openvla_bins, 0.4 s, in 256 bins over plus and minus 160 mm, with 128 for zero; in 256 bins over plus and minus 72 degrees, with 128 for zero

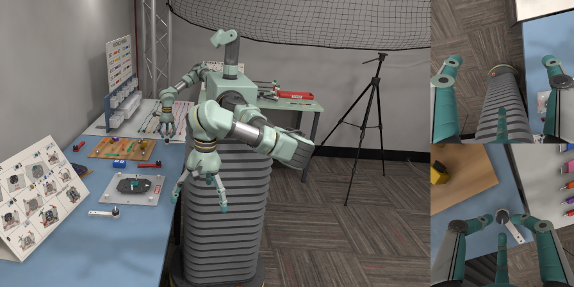R -295 -51 1909, -6 91 41, 81 -19 56, 37, tips 0 -27 147, 23 13 147, -23 13 147. L -37 149 901, -7 91 41, -95 7 -31, 142, tips 0 82 147, 71 -41 147, -71 -41 147. Base. Camera 810, 6 -91 -41

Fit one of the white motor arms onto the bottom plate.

127 142 134 128 128 128 68 128 128 128 128 128 128 128 128 128 128 128 128 128 128 128 255 128 128 128 128 128 128 128 128 128 128 128 128
